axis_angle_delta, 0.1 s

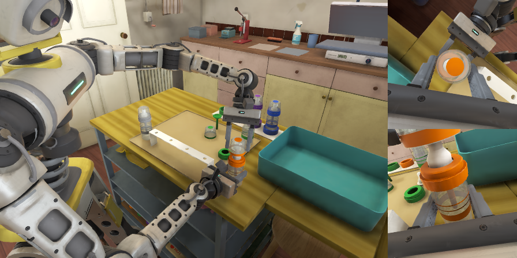R 509 102 54, 72 67 -19, 69 -73 0, 50. L 506 102 156, -16 -45 -88, -94 34 0, 53. Base. Camera 337 -503 603, 4 85 -53, 100 -6 -2

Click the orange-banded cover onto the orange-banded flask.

right position: 0.0 0.0 -0.1; rotation: -0.74 0.65 -0.18 0.3; gripper: 4.0
left position: 0.0 0.0 -1.9; rotation: -0.82 0.57 -0.01 0.5; gripper: 4.3
base: 0.0 0.0 0.0
